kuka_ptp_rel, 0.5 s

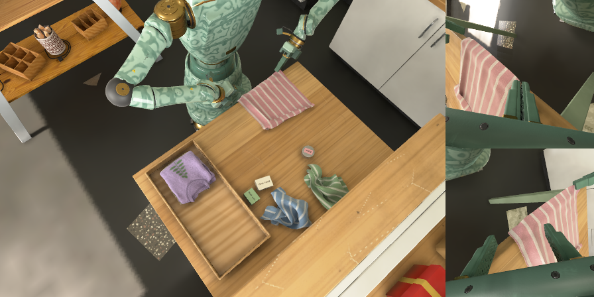R joints 103 70 -120 138 -111 32 -117, 370 -140 23, 8 67 -74, 10 73 68, 75. L joints 102 61 -121 138 -128 32 -96, 370 108 15, 9 -66 -75, -11 74 -67, 2. Torso joints 178. Base. Camera 815 -543 1011, -28 20 -94, 61 79 -1

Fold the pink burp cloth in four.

R: PTP_REL {A1 -5.79, A2 -8.20, A3 2.50, A4 -1.64, A5 -15.39, A6 -0.51, A7 16.76}
R: GRIP(77.6)
L: PTP_REL {A1 0.05, A2 0.02, A3 0.03, A4 0.07, A5 -0.03, A6 0.07, A7 0.04}
L: GRIP(1.6)
